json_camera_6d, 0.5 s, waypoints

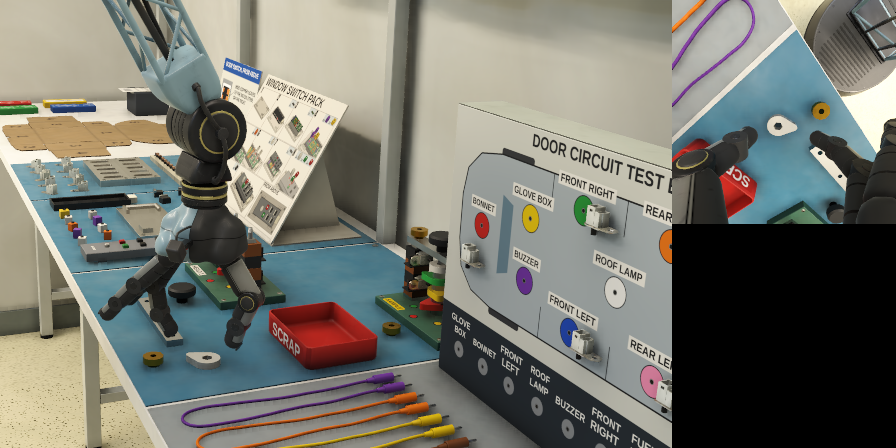R -182 140 1306, -6 96 29, -95 -14 27, 70, tips 0 -48 175, 30 124 157, 0 46 177, -30 125 157. Base. Camera 564, 4 -96 -28
{"arm": {"position": [-0.182, 0.140, 1.306], "rotation": [-0.296, 0.258, -0.920, -0.953, -0.143, 0.267], "gripper": 0.070, "thumb": [0.000, -0.048, 0.175], "index": [0.030, 0.124, 0.157], "middle": [0.000, 0.046, 0.177], "ring": [-0.030, 0.125, 0.157]}, "base": [0.000, 0.000, 0.000]}

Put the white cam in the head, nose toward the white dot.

{"arm": {"position": [-0.182, 0.168, 1.315], "rotation": [-0.359, 0.250, -0.899, -0.931, -0.160, 0.327], "gripper": 0.058, "thumb": [0.000, -0.041, 0.165], "index": [0.030, 0.125, 0.157], "middle": [0.000, 0.039, 0.166], "ring": [-0.030, 0.125, 0.157]}, "base": [0.000, 0.000, 0.000]}
